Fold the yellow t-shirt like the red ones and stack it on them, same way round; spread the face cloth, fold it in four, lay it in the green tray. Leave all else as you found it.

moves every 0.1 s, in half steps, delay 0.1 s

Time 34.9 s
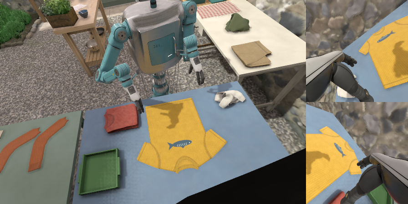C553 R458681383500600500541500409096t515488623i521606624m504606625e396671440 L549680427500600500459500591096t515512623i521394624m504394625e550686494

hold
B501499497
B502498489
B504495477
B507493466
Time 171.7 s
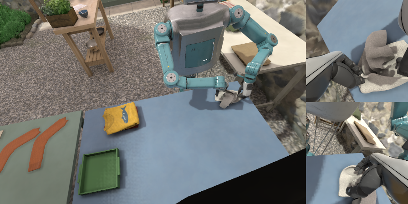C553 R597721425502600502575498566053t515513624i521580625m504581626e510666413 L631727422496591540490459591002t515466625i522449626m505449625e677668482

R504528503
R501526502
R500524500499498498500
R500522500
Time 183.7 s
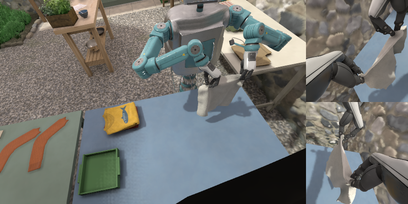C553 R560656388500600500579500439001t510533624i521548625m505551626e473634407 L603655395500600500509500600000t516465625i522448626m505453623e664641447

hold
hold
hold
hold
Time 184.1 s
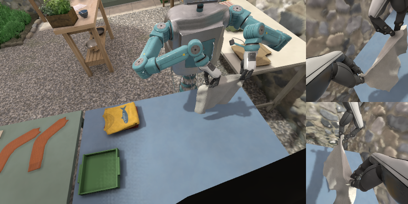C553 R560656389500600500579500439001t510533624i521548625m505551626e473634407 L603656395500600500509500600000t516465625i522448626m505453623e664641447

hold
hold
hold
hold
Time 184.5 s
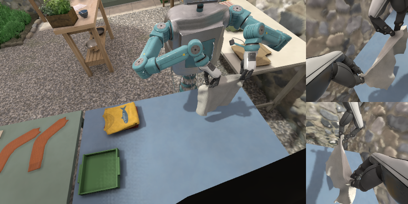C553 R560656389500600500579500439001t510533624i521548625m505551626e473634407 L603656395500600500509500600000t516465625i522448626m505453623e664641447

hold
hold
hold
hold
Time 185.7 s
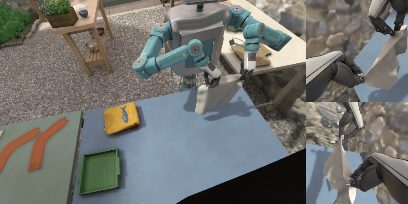C553 R560656389500600500579500439001t510533624i521548625m505551626e473634407 L603656395500600500509500600000t516465625i522448626m505453623e664641447

hold
hold
hold
hold
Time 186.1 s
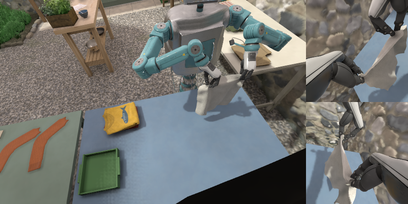C553 R560656389500600500579500439001t510533624i521548625m505551626e473634407 L603656395500600500509500600000t516465625i522448626m505453623e664641447

hold
hold
hold
hold
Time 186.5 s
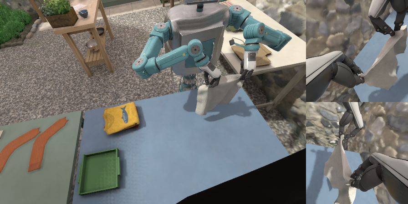C553 R560656389500600500579500439001t510533624i521548625m505551626e473634407 L603656395500600500509500600000t516465625i522448626m505453623e664641447

hold
hold
R498502492501486502500 L498504492
R495502482501474502500 L491504482500500500500
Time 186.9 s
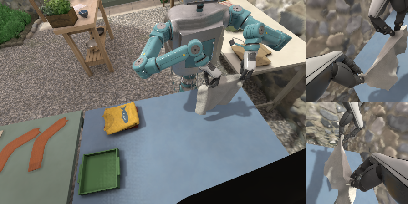C553 R560656388500600500580500440001t510533624i521548625m505551626e473634407 L603656395500600500509500600000t516465625i522448626m505453623e664641447

R490504471500472500500 L487504471
R487504464500474500500 L486502462
R486504460500474500500 L486502460
R486504458500476500500 L485504461
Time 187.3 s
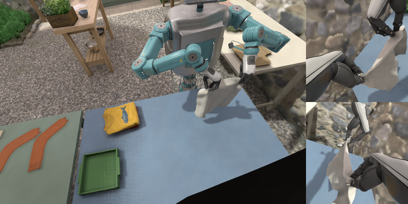C553 R558656382499600500590501456002t511533624i521548625m505551626e471635408 L599656389500600500509500600000t516465625i522448626m505453623e661641444

R485506456500478500500 L486508458
R483506457500480500500 L486508455
R483508457500480500500 L486508455
R485508456500480500500 L486508455
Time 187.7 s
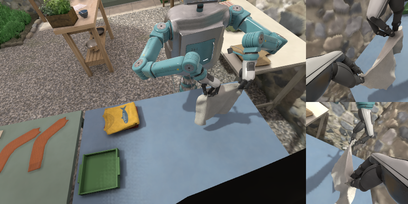C553 R554657372500600501596501473002t511533624i521548625m505551626e473636408 L595657379500600500509500600000t516465625i522448626m505453623e653640439

R486510454498480501500 L486512454
R486512454498482501500 L488514454
R490508471 L494510470
hold
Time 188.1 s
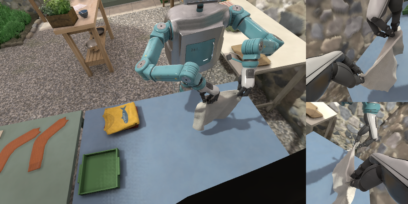C553 R552659364499600501599501484002t512533625i521548625m505551626e476636406 L593659370500600500509500600000t516465625i522448626m505453623e649639437

hold
R500500500
R499500498500500500500
hold
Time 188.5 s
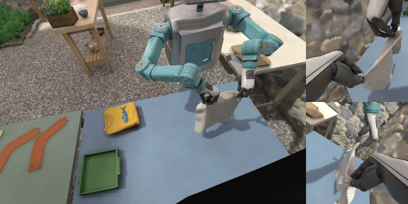C553 R551659363499600500599501484002t512533625i521548625m505551626e476636406 L592659370500600500509500600000t516465625i522448626m505453623e648639436

R501500502
hold
hold
hold
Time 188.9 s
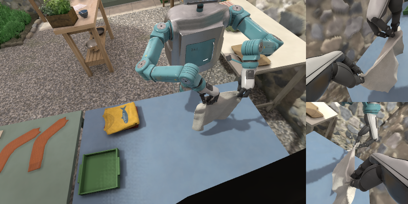C553 R551659363499600500599501485002t512533625i521548625m505551626e476636406 L592659370500600500509500600000t516465625i522448626m505453623e648639436

hold
hold
hold
hold
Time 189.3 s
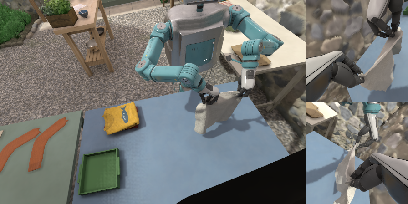C553 R551659363499600500599501485002t512533625i521548625m505551626e476636406 L592659370500600500509500600000t516465625i522448626m505453623e648639436

hold
hold
hold
hold
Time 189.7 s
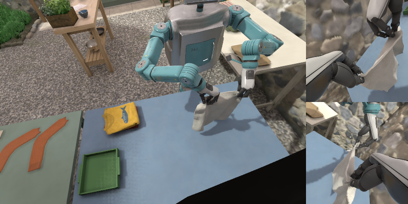C553 R551659363499600500599501485002t512533625i521548625m505551626e476636406 L592659370500600500509500600000t516465625i522448626m505453623e648639436

hold
hold
hold
hold
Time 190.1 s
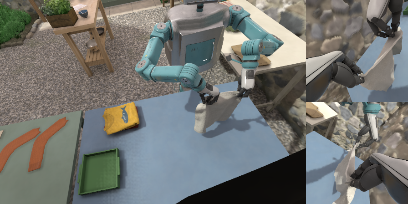C553 R551659363499600500599501485002t512533625i521548625m505551626e476636406 L592659370500600500509500600000t516465625i522448626m505453623e648639436

hold
hold
hold
hold
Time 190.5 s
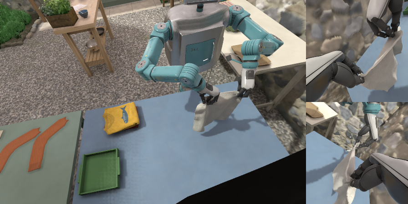C553 R551659363499600500599501485002t512533625i521548625m505551626e476636406 L592659370500600500509500600000t516465625i522448626m505453623e648639436

hold
hold
hold
hold
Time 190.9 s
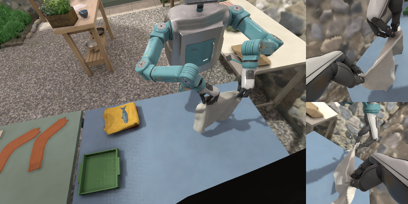C553 R551659363499600500599501485002t512533625i521548625m505551626e476636406 L592659370500600500509500600000t516465625i522448626m505453623e648639436

hold
hold
hold
hold
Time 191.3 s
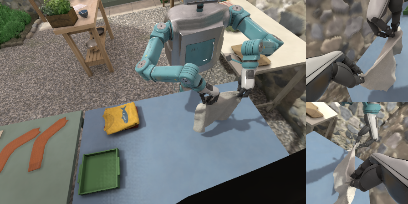C553 R551659363499600500599501485002t512533625i521548625m505551626e476636406 L592659370500600500509500600000t516465625i522448626m505453623e648639436

hold
hold
hold
hold
hold
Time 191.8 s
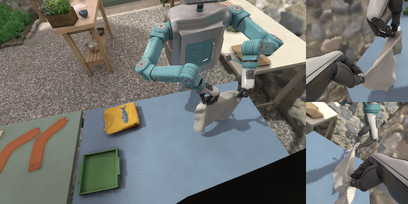C553 R551659363499600500599501485002t512533625i521548625m505551626e476636406 L592659370500600500509500600000t516465625i522448626m505453623e648639436

hold
hold
hold
R487526493 L492530493
R478550487499500498500e479518511 L479556486
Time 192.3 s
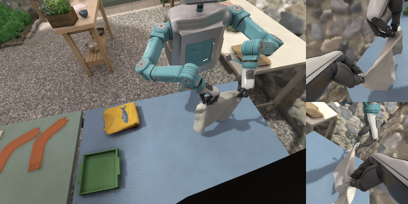C553 R551659363499600500599501485002t512533625i521548625m505551626e476636406 L592659370500600500509500600000t516465625i522448626m505453623e648639436

R477560489 L477564489
R483556502 L484558504
R492552533 L494554532498498501500
R499548561 L500552558496498500500e534536528
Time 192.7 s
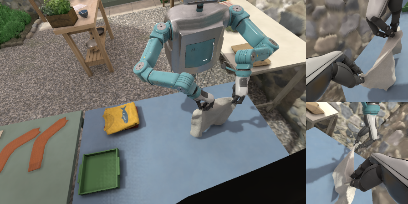C553 R547671362500600500599500485002t512533625i521548625m505551626e472641409 L588671368500600500509500600000t516465625i522448626m505453623e645645436

R499548574500502500500 L501548573496498500500
R499548574500504500500 L502548575496498500500
R500548572 L500550572496498502500
R501548569500502500500 L501550569498498501500
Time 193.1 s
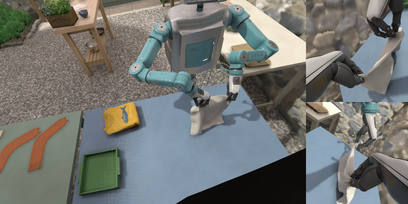C553 R547682377500600499599500483002t512533625i521548625m505551626e462648416 L588682384500600496507504600000t516465625i522448626m505453623e654656445

R501548569502502499500 L501548569497496499500
R500546567502502499500 L502548566497496499500
R499548565 L500548563497498499500e518530531
R500548563500502500500 L501548560497498499500e515528530
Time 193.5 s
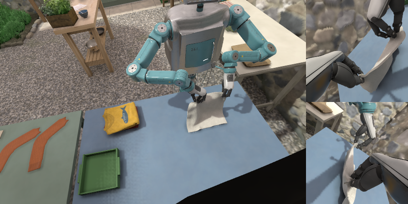C553 R547691390500600499598500481002t512533625i521548625m505551626e458651420 L588692397499600493504507600000t516465625i522448626m505453623e657662451

R500548558500504500500 L501548560496498500500e513530534
R499546556 L500548558496498500500
R498546555 L500548554497498499500
R501548551500502500500 L499548552497498499500
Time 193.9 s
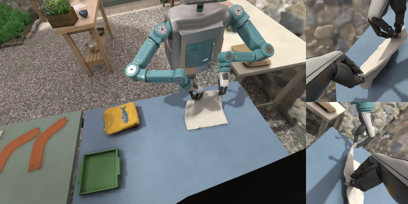C553 R548702403500600499598500479002t512533625i521548625m505551626e454656425 L588702410500599490503510599000t515464625i522448626m505453623e660669458

R500548549 L500548549496498500500
R501546547500502500500 L502548548496498500500
R500548545 L500548545496498500500e505522533
R500548545500502500500 L499548543
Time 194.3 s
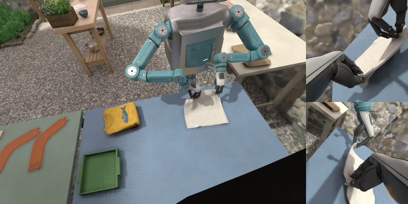C553 R548713415500600499597500478002t511533625i521548625m505551626e453663431 L588714422500599486501514599000t515464625i522448626m505453623e661676468

R501548542502504499500 L501548542497498499500
R500546540e499522521 L501548542496496500500
R499546538500502500500e499520521 L500548540496496500500
R500544536 L500544536
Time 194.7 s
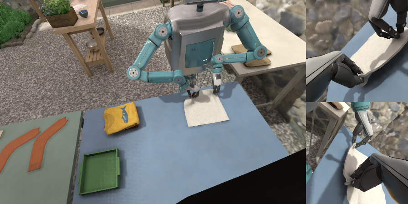C553 R548722423501600500597500476002t511533624i521548625m505551626e452667435 L588723430500599484499516599000t515464625i522448626m505453623e661680473

R500528522500502500500 L500528522498500501500
R499510507
hold
hold
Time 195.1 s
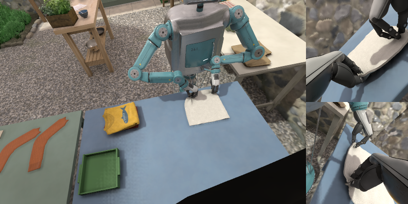C553 R548728428501600500597499474002t511533624i521548625m505551626e453670438 L588729434500598482498518598000t515464625i522447626m505453623e661682478

hold
R500504500i498484492m500491495 L500502500506498499500i497518492m499503498
R498508501499500498500t505516495i499495498m499500498 L500502500513498498500t501487495i498509496m499496500
R496508502498500496500t504496500i500515502m499512500 L502500499518502500500t500504499i499492500m499483502
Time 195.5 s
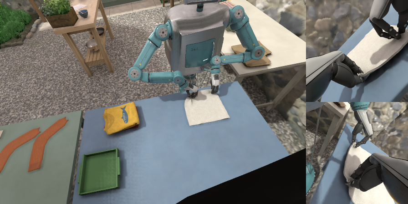C553 R548729428501600500597499474002t511533624i521549625m505551626e452670438 L588729435500599485497515599000t516464625i524448626m504453623e661682478

R496506500497500495500t504482500i500526501m500525501 L500500500522506500500t499515500i498483500m500478503
R496504500t504477500i500529499m500528499 L504500503524508499500t501518500i499481499m500483501e509482478
R494502501500500496500i500521498m500519499 L504500504522512500500t500515500i499482498m500487500
R495500503499500494500t500493500i500510499m500508499 L506500508522518500500t500506500i499492499m500492500
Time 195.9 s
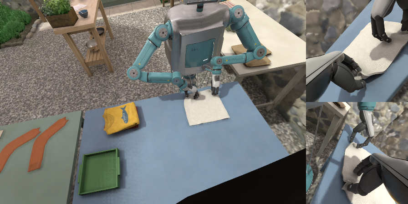C553 R547730428504600499597496474050t515514624i521578625m504579625e450670440 L589729436501600503504497600036t515480624i521428625m504431625e662679473

R495500503i500503500m500501500 L505498513524522499500
R492500502498500496500 L506498517521524498500t500499500
R492500502500500496500i500499500 L509498518519526497500
R493500504500500496500 L511498521516528496500i500501500
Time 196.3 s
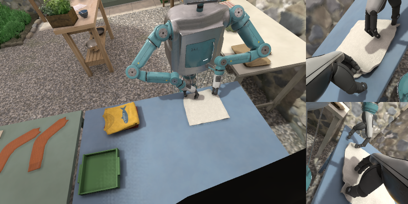C553 R545730428508600498596492474053t515513625i521581625m504580625e448668442 L591729440504598519521481596041t515481624i521425625m504426625e666674471

R490500503497500495500 L513498525515528495500
R487500502497500495500 L512498528513526495500
R488502504500500496500 L512498528510524497500
R487502505500500496500 L513500527508522498500
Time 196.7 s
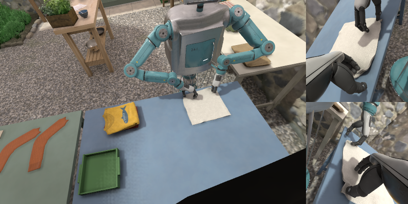C553 R544730429511599497596488475052t515514625i521580625m504580625e446667444 L593728445511596526537472589040t515481624i521426625m504426625e668671470

R484500504498500496500 L514498524505518497500
R482498505 L513496522502514499500
R482494505 L513492516502510499500e516484505
R487480505502500504500t500499499 L515476499502502499500e516476496
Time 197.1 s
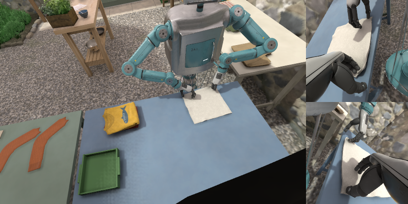C553 R540729430513599496596487475052t515514625i521580625m504580625e442663446 L597727450516595527548469582040t515481624i521426625m504426625e673667473

R492462502504500507500 L518458478500494500500e515472490
R501440497503500510500t500499500 L518448451495486503500e514470488
R507430496504500512500t500500501 L515448436491484504500
R506454499502500508500 L509466455493490504500
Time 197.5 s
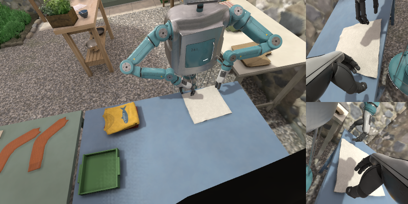C553 R539720430507600498596492474053t515513624i521580625m504580625e441660444 L600718443513596525543472586040t515481624i521426625m504426625e675663471

R503484501
hold
hold
R504502489500514500500t500497499i500503500m500503500 L500502491496490500500t500503500i500497500m500497500
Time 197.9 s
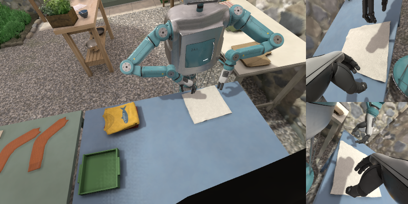C553 R540716430505600498597495474052t515513625i521580625m504580625e442659442 L600716439511597523541474588040t515481624i521426625m504426625e676660470

R505504479501528502500 L500504482492482502500t500509500i500491500m500491500
R505502475501534502500t500497500 L498504479492480502500
R505502475501534502500 L498502479492480502500
R505502475500534500500 L498502479490480503500
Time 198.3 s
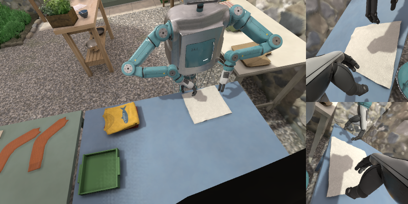C553 R541716425503600498588496453058t515510624i521583625m504583625e445664442 L600716435507598519528480594056t515489624i521417625m504417625e674663470

R505502475500534500500 L501504479489480501500
R505502475501534502500 L501504479489480501500
R504504473501534502500 L498504479490480503500
R505504475501534502500e527526495 L498502479490480503500
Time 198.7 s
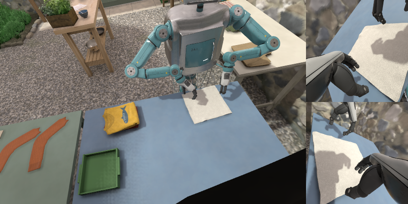C553 R542717420502600498573497432059t515510625i521583625m504583625e449670443 L600717430503599513514487598058t515490624i521417625m504417625e672666470

R505502475501534502500 L499502480491480500500
R507502474501534502500 L499502480491480500500
R505504475501532502500 L499504480490480503500
R507510479500530500500 L498510483492482502500
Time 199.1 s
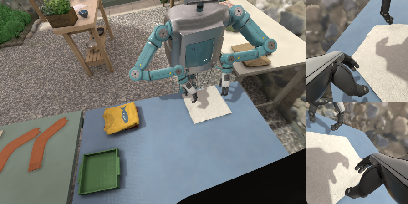C553 R543717415501600499556499417059t515510625i521583625m504583625e454675442 L599717426501600507501493600058t515490624i521417625m504417625e670668470

R507516479498526501500 L495516487493482499500e482516491
R506518477498524501500 L494518487493482499500
R506518477500524500500 L495518487493482499500
R507518479500524500500 L496518488495482498500
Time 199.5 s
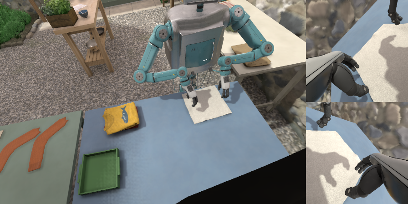C553 R544721409501600499537499407059t515510625i521583625m504583625e462682442 L598721422500600501485499599058t515490624i521417625m504417625e665673469

R506522481500524500500 L496520491495482498500
R503536487498516501500 L497534495496486500500
R500546496498508501500 L499546498
R500532500 L500532500500498500500
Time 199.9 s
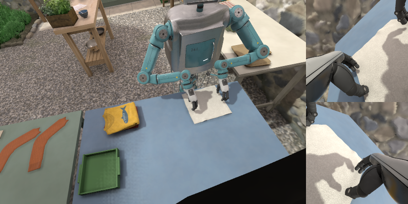C553 R545727406500600499525499403059t515510625i521583625m504583625e466685444 L598727421500600499476501597058t515490624i521417625m504417625e662677469

R501512502 L500512500
hold
hold
hold
R500504500 L500502500
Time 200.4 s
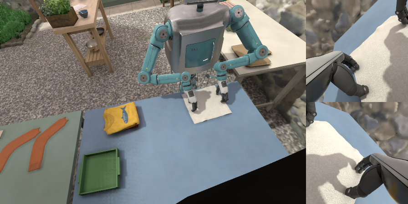C553 R545730407500600498525498403059t515510625i521583625m504583625e466686445 L598730421500600499475501597058t515490624i521417625m504417625e661678470

R500506500 L500506500
R500508500 L500508500
R500508500 L500508500
R500508500 L500508500
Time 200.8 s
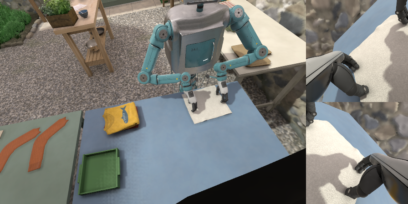C553 R545731406500600498525498403059t515510625i521583625m504583625e466686446 L598731421500600499475501597058t515490624i521417625m504417625e661678470

L500510500
hold
Rt501501499
Lm500500501
R500508500 L500506500t500500501
Li500499501
hold
Rt501502501 L501508502t501500500m501499500
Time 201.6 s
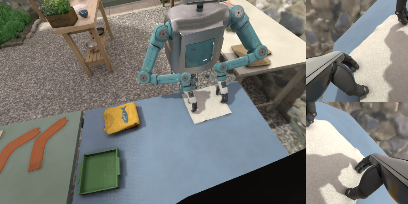C553 R545731406500600498525498403059t515509624i521583625m504583625e466686446 L598731421500600499475501597058t515490625i521417626m504417626e661678470

hold
Rt502503501 Lm500501500
Rm500501501 Lt501496500i500502500m500503500
Rt501504500i500497500m500498500 Lt501492499i500505499m500504499
Rt501506500i500495500m500495500 Lt501484499i500510499m500506499
R500506500i500495500 Lt502476496i500515498m500509498
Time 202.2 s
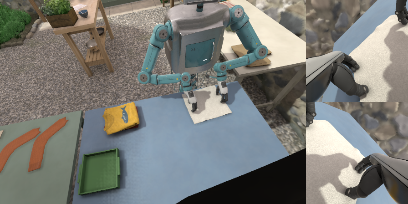C553 R545731406500600498525498403058t515510624i521582625m504583625e466686445 L598731421500600499475501597052t515487624i521419625m504419625e661678470

Ri500495500m500495500 Lt502477496i500515498m500510499
Ri500495500m500495500 Lt501482496i500513498m500510499
Rt500505500i500495500m500495500 L500506500t501488497i500511498m500510499
R498508501i500495500m500495500 L500506500t500492498i500509498m500508499
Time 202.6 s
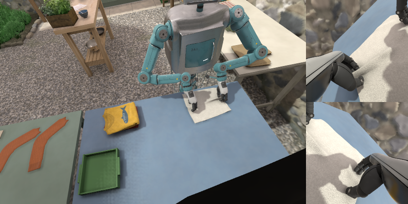C553 R545731406500600498525498403049t515512624i521576625m504577625e466686445 L598732421500600498475502597013t517462620i521435623m504431623e661679471

Rt500505500i500495500m500495500 L500508500t500493498i500508498m500507499
Rt501505500i500495500m500495500 Lt500494498i499507498m500506500
Rt501505500i500495500m500495500 Lt500493498i499507498
R497506499t501506500i500495500m500495500 L499508503t500492498i500508498m500505500
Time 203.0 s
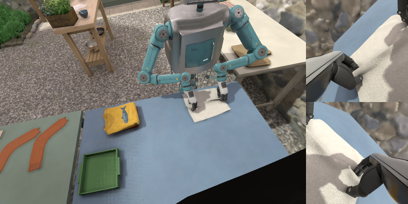C553 R545731406500600498525498403042t514514624i521571625m504571625e466686446 L598732420500600498475502597003t517458620i521440623m504439623e661679471

Ri500495500m500495500
Rt500506500i500495500m500495500 L500510504502500499500t501491497i500509498m500505499
Rt500506500i500495500m500495500 Lt501490497i499510498m500506499
R498508501t500506500i500495500m500495500 L500508504i499510497
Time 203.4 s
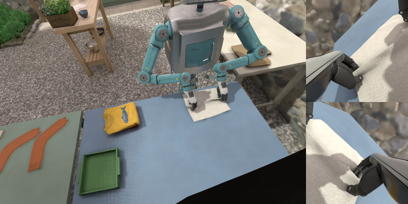C553 R545731406500600498525498403033t515518624i521565625m504565625e466686446 L598732420501600497475503597002t517458620i521441623m504441623e661679471

Rt500506500i500495500m500495500 Lt501489496i500511497m500506499
Rt500507500i500494500m500495500 Lt501487495i500512496m500507498
Rt501507500i500494500m500495500
Rt501508500i500494500m500495500
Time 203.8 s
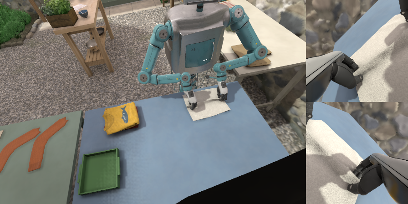C553 R545731407500600498525498403021t514522625i521558626m504558625e466686446 L598731420501600497475503597001t517458621i521442624m504442624e661679471

R499508498t501508499i500494499m500495500
Rt500508499i500493499m500495500
Rt500508499i500494499m500495500
R498506501t500506500i500495500m500495500
